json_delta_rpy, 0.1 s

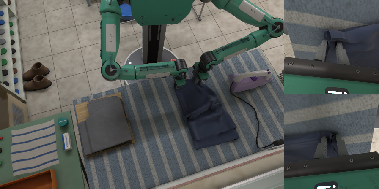R 428 96 837, 3 4 -100, -97 -23 -4, 23. L 400 217 838, 8 -15 -99, 97 24 4, 24. Base. Camera 973 -145 2037, -38 2 -93, 6 100 -1

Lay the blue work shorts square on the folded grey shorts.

{"right": {"position": {"x": 1.2, "y": 0.4, "z": 0.5}, "rotation": {"roll": 0.2, "pitch": 0.0, "yaw": 0.0}, "grip": 0.15}, "left": {"position": {"x": 1.2, "y": 0.3, "z": -0.4}, "rotation": {"roll": 0.1, "pitch": 0.1, "yaw": 0.0}, "grip": 0.15}}
